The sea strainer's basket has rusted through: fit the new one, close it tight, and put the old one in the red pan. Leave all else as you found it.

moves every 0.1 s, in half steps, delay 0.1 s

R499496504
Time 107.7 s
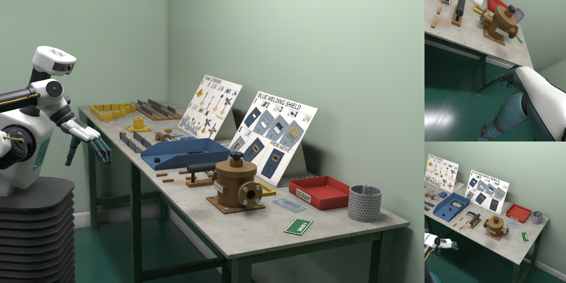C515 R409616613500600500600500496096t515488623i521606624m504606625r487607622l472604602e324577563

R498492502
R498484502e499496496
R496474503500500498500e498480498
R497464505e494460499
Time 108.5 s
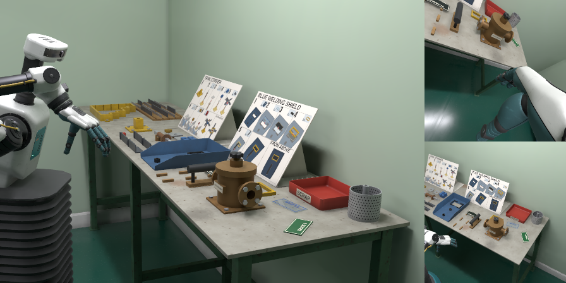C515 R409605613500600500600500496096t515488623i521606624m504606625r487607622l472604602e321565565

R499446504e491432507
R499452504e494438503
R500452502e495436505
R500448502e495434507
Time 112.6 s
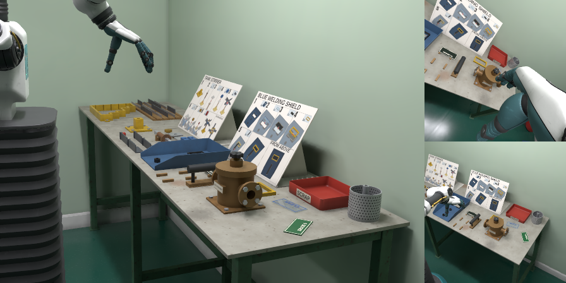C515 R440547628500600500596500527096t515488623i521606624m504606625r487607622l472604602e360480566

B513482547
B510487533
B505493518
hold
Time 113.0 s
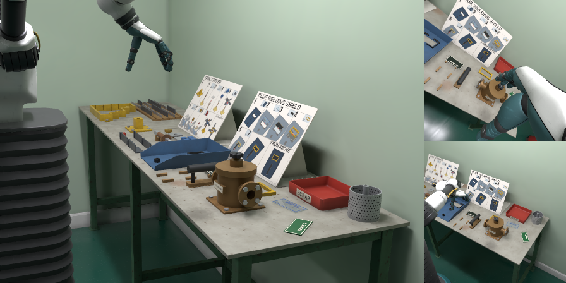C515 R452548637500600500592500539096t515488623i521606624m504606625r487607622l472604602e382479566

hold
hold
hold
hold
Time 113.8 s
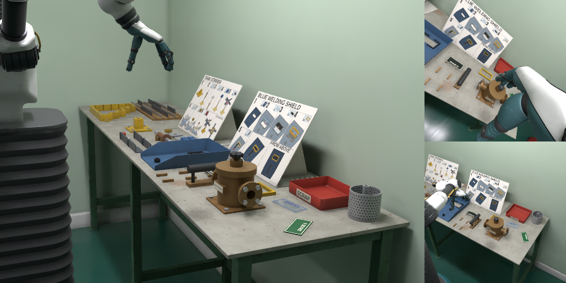C515 R451547637500600500592500539096t515488623i521606624m504606625r487607622l472604602e383480565

hold
hold
E490509
E465531
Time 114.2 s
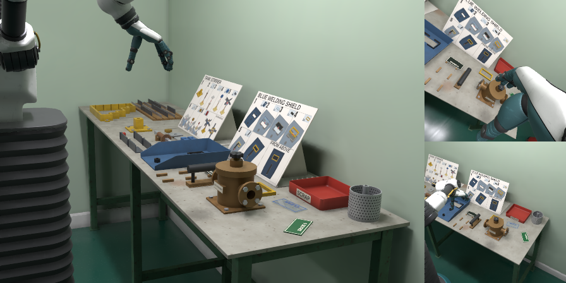C515 R451547637500600500592500539096t515488623i521606624m504606625r487607622l472604602e383480565

E433560
E408582
E401588
E416575
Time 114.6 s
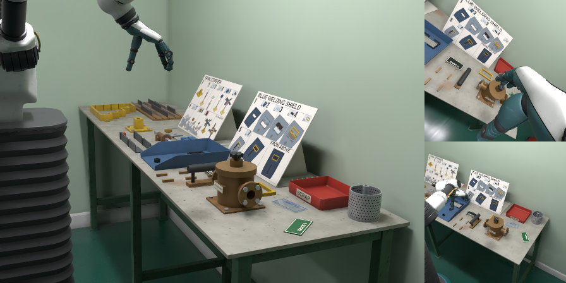C515 R451547637500600500592500539096t515488623i521606624m504606625r487607622l472604602e383480565

E446548
hold
hold
hold
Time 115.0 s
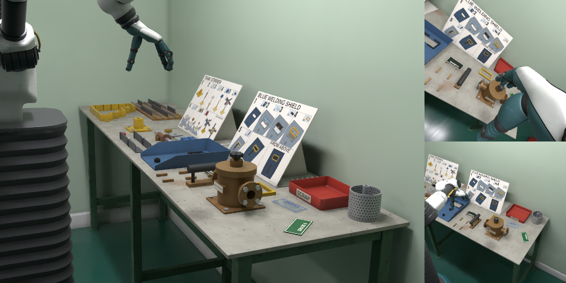C515 R451547637500600500592500539096t515488623i521606624m504606625r487607622l472604602e383480565

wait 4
R499498504
R499498506504502501500
R498496511509504502500
R500496516513508505500
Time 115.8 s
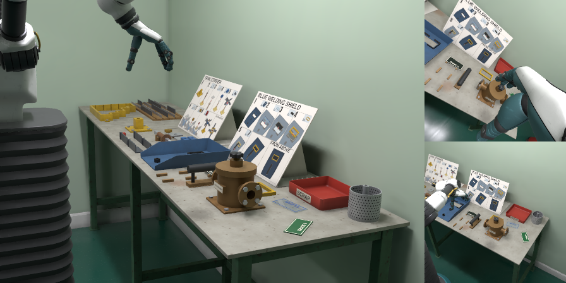C515 R451547637500600501592500539096t515488623i521606624m504606625r487607622l472604602e384480565

R501494520518510506500
R501494524522512507500
R500492527528514508500
R501490531531518511500
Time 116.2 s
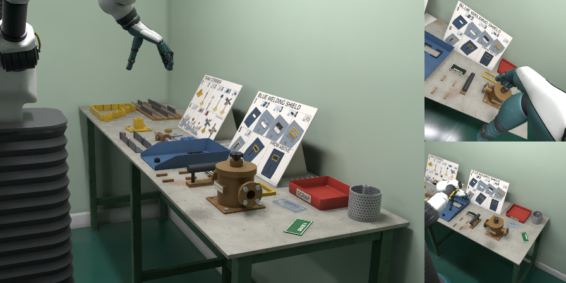C515 R451547641496599513594499533096t515488623i521606624m504606625r487607622l472604602e385482564

R502486534536520514500
R504484536540522515500
R505482538545524518500
R507478537548526522500
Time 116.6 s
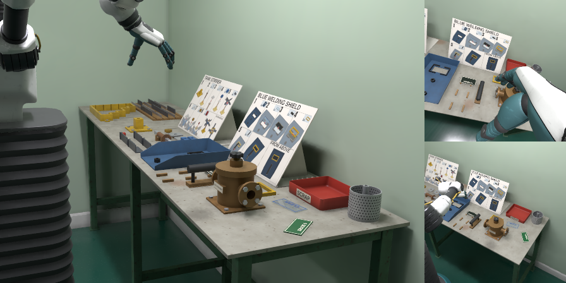C515 R451545648491593537598502520096t515488623i521606624m504606625r487607622l472604602e387486561

R509474537551528525500
R510468537556530528500
R512464534559532532500
R517462531562532537500
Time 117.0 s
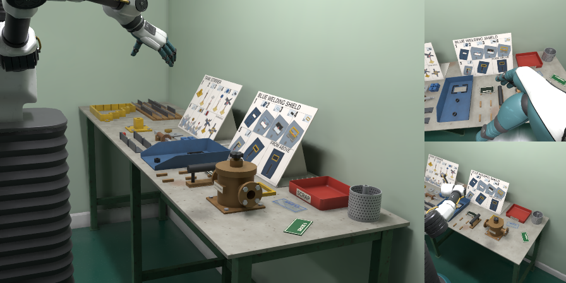C515 R453539656487572568599514504096t515488623i521606624m504606625r487607622l472604602e390492557

R520458526565534541500
R525456521568534544500
R529454512568534548500
R534454505571534551500
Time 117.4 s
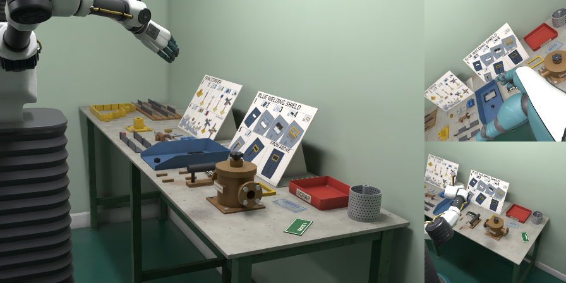C515 R457530662491533594591541494096t515488623i521606624m504606625r487607622l472604602e393502553

R538456497574534555500
R543458490575532559500
R547464481578532564500
R551470472581530566500
